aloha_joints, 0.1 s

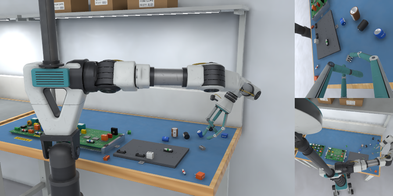R joints 65 92 -87 59 -54 99 -145, 297 -606 77, -16 57 -80, 25 -76 -60, 61, tips 0 53 154, 25 15 200, -25 14 200. Torso joints 378. Base. Camera -1045 -452 599, 97 9 -25, 8 -100 -2
[1.129, 1.613, -1.518, 1.034, -0.949, 1.734, -2.529, 0.35, 0.000, 0.053, 0.154, 0.025, 0.015, 0.200, -0.025, 0.014, 0.200, 0.378, 0.000, 0.000, 0.000]

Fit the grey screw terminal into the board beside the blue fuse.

[1.268, 1.821, -1.544, 1.477, -1.187, 1.450, -2.350, 0.35, 0.000, 0.053, 0.154, 0.025, 0.015, 0.200, -0.025, 0.014, 0.200, 0.378, 0.000, 0.000, 0.000]
